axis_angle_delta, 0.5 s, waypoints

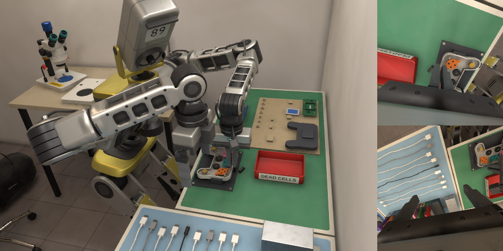R 354 -317 247, 0 0 -100, 0 100 0, 110. L 364 -81 68, 0 0 -100, -99 -14 0, 5. Base. Camera 607 -848 738, -37 75 -54, 92 39 -9

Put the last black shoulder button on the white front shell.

right position: 0.0 0.0 0.0
left position: 0.5 0.7 0.1; rotation: -0.47 -0.10 0.88 9.5; gripper: 2.8
base: 0.0 0.0 0.0
